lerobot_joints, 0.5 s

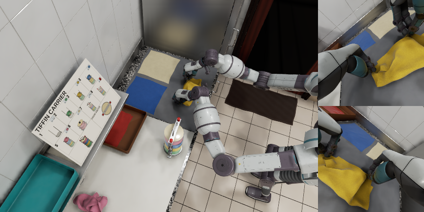R joints 65 22 -19 91 26 -84 11, 864 -214 49, 0 1 -100, 99 15 0, 0, tips 23 58 152, 30 74 154, 6 55 152. L joints 85 22 -63 88 31 -77 51, 846 -18 19, -1 0 -100, -100 9 1, 0, tips 18 -62 150, 33 -58 153, 6 -76 152. Torso joints 446. Base. Camera 625 895 1519, 20 -47 -86, -92 -40 0
{"right_j1.pos": 64.9, "right_j2.pos": 21.5, "right_j3.pos": -18.8, "right_j4.pos": 90.7, "right_j5.pos": 26.5, "right_j6.pos": -83.9, "right_j7.pos": 10.6, "right_grip.pos": 0, "right_thumb_x.pos": 22.8, "right_thumb_y.pos": 58.1, "right_thumb_z.pos": 151.5, "right_index_x.pos": 30.2, "right_index_y.pos": 74.4, "right_index_z.pos": 153.6, "right_middle_x.pos": 6.4, "right_middle_y.pos": 55.4, "right_middle_z.pos": 152.4, "left_j1.pos": 84.5, "left_j2.pos": 21.9, "left_j3.pos": -63.4, "left_j4.pos": 88.0, "left_j5.pos": 31.2, "left_j6.pos": -77.3, "left_j7.pos": 51.4, "left_grip.pos": 0, "left_thumb_x.pos": 17.8, "left_thumb_y.pos": -62.2, "left_thumb_z.pos": 149.8, "left_index_x.pos": 33.3, "left_index_y.pos": -58.1, "left_index_z.pos": 153.4, "left_middle_x.pos": 6.4, "left_middle_y.pos": -75.5, "left_middle_z.pos": 152.0, "t1.pos": 446.1, "forward.pos": 0.0, "left.pos": 0.0, "turn_left.pos": 0.0}

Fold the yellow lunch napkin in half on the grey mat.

{"right_j1.pos": 65.0, "right_j2.pos": 21.4, "right_j3.pos": -18.9, "right_j4.pos": 90.6, "right_j5.pos": 26.4, "right_j6.pos": -83.9, "right_j7.pos": 10.6, "right_grip.pos": 0, "right_thumb_x.pos": 24.5, "right_thumb_y.pos": 76.3, "right_thumb_z.pos": 143.5, "right_index_x.pos": 29.6, "right_index_y.pos": 64.0, "right_index_z.pos": 150.2, "right_middle_x.pos": 6.7, "right_middle_y.pos": 52.3, "right_middle_z.pos": 150.7, "left_j1.pos": 84.4, "left_j2.pos": 21.8, "left_j3.pos": -63.5, "left_j4.pos": 87.7, "left_j5.pos": 31.2, "left_j6.pos": -77.1, "left_j7.pos": 51.3, "left_grip.pos": 0, "left_thumb_x.pos": 23.8, "left_thumb_y.pos": -75.5, "left_thumb_z.pos": 144.3, "left_index_x.pos": 28.9, "left_index_y.pos": -44.7, "left_index_z.pos": 148.2, "left_middle_x.pos": 6.4, "left_middle_y.pos": -74.1, "left_middle_z.pos": 151.5, "t1.pos": 446.0, "forward.pos": 0.0, "left.pos": 0.1, "turn_left.pos": 0.0}
